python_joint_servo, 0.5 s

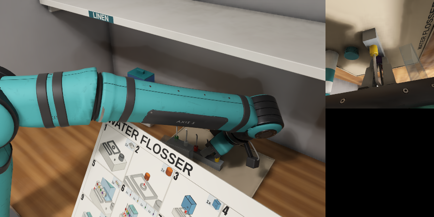R joints 38 12 94 28 94 -127, 633 -308 910, 3 56 -82, -100 6 0, 12. Camera 92 -566 1456, 65 51 -56, 62 -79 0
arm.servo_j([0.656, 0.213, 1.647, 0.489, 1.635, -2.224])
arm.gripper.move(0.012)

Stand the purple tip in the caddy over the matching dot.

arm.servo_j([0.650, 0.208, 1.601, 0.495, 1.679, -2.190])
arm.gripper.move(0.009)
